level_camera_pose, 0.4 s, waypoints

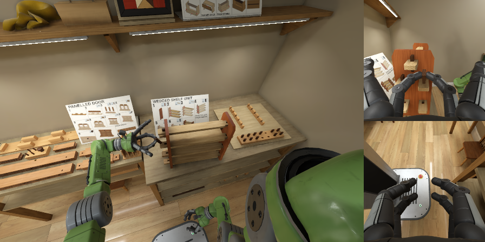R 44 1018 93, -67 71 -22, -31 0 95, 30, tips 18 -23 146, 18 23 146, -18 23 146, -18 -23 146. L -138 556 389, 98 -8 18, 18 0 -98, 126, tips 18 102 130, 18 -101 130, -18 -10 146, -18 10 146. Base. Head -18 48. Camera 1662, 0 74 67, 100 0 0
R511755273433571478469500595030t500500500i500500500m500500500r500500500 L465639347598492518518500402126t500500500i500500500m500500500r500500500 B500500500 E500500

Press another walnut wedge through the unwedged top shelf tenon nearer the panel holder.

Rt500499500r500499500 L470640348598493518518499402126m500514494r500486494
